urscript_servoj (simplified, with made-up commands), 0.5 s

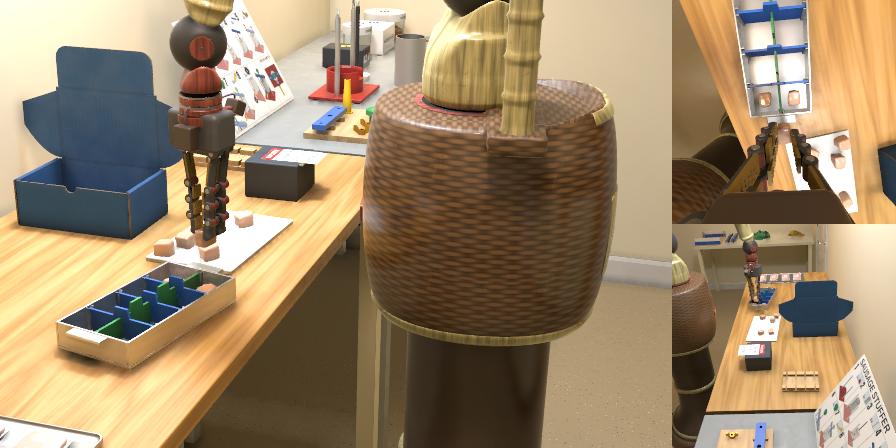R joints -18 14 44 106 -3 16 -44, 433 129 113, 0 -2 -100, 91 -41 1, 21. Torso joints 409. Camera 51 1584 673, 11 -93 -35, -99 -13 1
servoj([-0.3190, 0.2459, 0.7757, 1.8450, -0.0578, 0.2758, -0.7736])
rq_move(215)
set_torso([0.409])

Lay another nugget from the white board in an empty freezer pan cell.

servoj([-0.5312, 0.3434, 0.7366, 1.7176, -0.0093, 0.3403, -0.6344])
rq_move(216)
